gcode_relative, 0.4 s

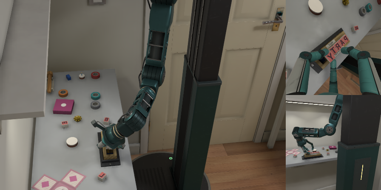R 324 227 73, 9 -56 -82, -91 -37 15, 37, tips 0 -24 152, 28 16 153, -20 12 153. Base. Camera 422 1397 1258, -15 -77 -62, -99 17 3

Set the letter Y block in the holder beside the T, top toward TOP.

G91 G1 X-0.4 Y-0.5 Z-6.6 A0.0 B0.0 C0.0 S22.0
